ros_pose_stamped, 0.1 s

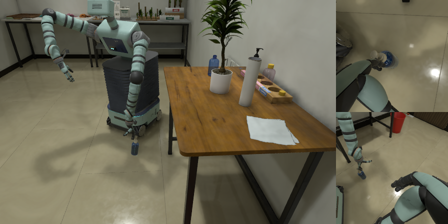R 522 -140 643, -57 6 -82, 62 68 -39, 80, tips 13 -7 104, 18 86 105, 4 86 105. L 469 274 204, 70 -2 -71, 71 1 70, 81, tips 13 32 89, 17 -109 91, 3 -111 91. Base. Camera 1482 1126 1180, -77 -39 -49, -47 88 2
right_pose: {position: {x: 0.5218, y: -0.1395, z: 0.6429}, orientation: {x: -0.391, y: -0.869, z: 0.097, w: 0.287}}
right_gripper: {position: 0.0797}
right_thumb: {thumb_x: 0.0129, thumb_y: -0.0067, thumb_z: 0.1044}
right_index: {index_x: 0.0175, index_y: 0.0858, index_z: 0.1053}
right_middle: {middle_x: 0.0035, middle_y: 0.0855, middle_z: 0.1053}
left_pose: {position: {x: 0.4689, y: 0.2743, z: 0.2043}, orientation: {x: 0.654, y: 0.654, z: 0.262, w: 0.274}}
left_gripper: {position: 0.0806}
left_thumb: {thumb_x: 0.0132, thumb_y: 0.0316, thumb_z: 0.0888}
left_index: {index_x: 0.0172, index_y: -0.1090, index_z: 0.0905}
left_middle: {middle_x: 0.0030, middle_y: -0.1109, middle_z: 0.0907}
base: {forward: 0.0000, left: 0.0000, turn_left: 0.000}

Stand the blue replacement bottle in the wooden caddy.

right_pose: {position: {x: 0.5218, y: -0.1393, z: 0.6430}, orientation: {x: -0.391, y: -0.869, z: 0.097, w: 0.287}}
right_gripper: {position: 0.0798}
right_middle: {middle_x: 0.0038, middle_y: 0.0854, middle_z: 0.1051}
left_pose: {position: {x: 0.4816, y: 0.2741, z: 0.1993}, orientation: {x: 0.656, y: 0.654, z: 0.261, w: 0.272}}
left_thumb: {thumb_x: 0.0132, thumb_y: 0.0318, thumb_z: 0.0886}
left_index: {index_x: 0.0151, index_y: -0.1110, index_z: 0.0894}
left_middle: {middle_x: 0.0072, middle_y: -0.1095, middle_z: 0.0916}
